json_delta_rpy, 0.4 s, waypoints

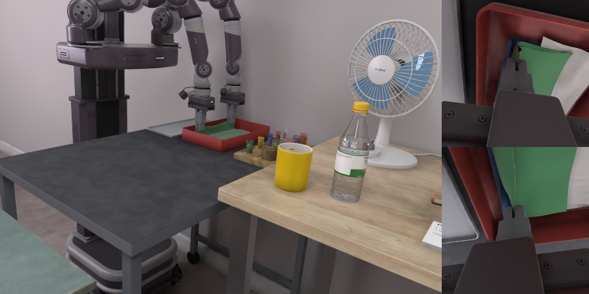R 351 106 55, -1 0 -100, 100 2 -1, 2. L 352 303 54, 0 1 -100, 100 1 0, 2. Base. Camera 1285 -960 421, -58 75 -30, 78 63 7

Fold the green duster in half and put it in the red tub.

{"right": {"position": {"x": -6.2, "y": 0.1, "z": -7.1}, "rotation": {"roll": -0.2, "pitch": -0.1, "yaw": -0.5}, "grip": 0.00}, "left": {"position": {"x": -6.4, "y": 0.2, "z": -7.6}, "grip": 0.00}, "base": {"forward": 0.1, "left": 0.5, "turn_left": 0.0}}
